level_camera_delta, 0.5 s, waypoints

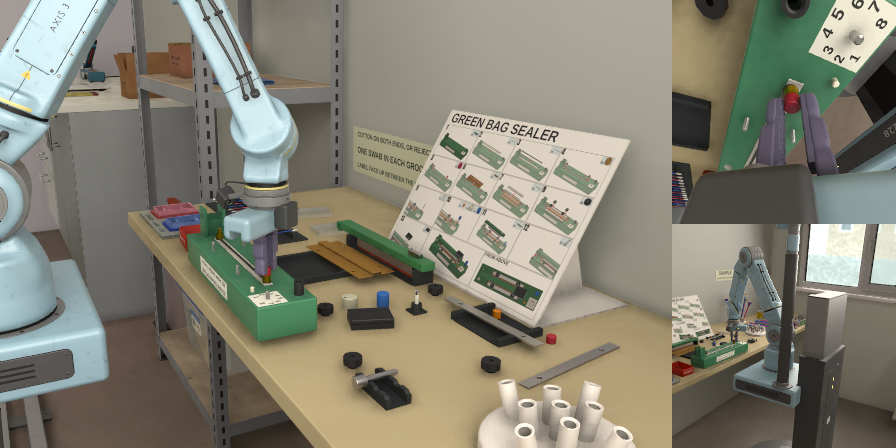R -99 331 935, 0 100 0, -48 0 -88, 13. Base. Camera 417, 0 28 96, 100 0 0

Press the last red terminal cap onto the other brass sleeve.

R503492502500500500505
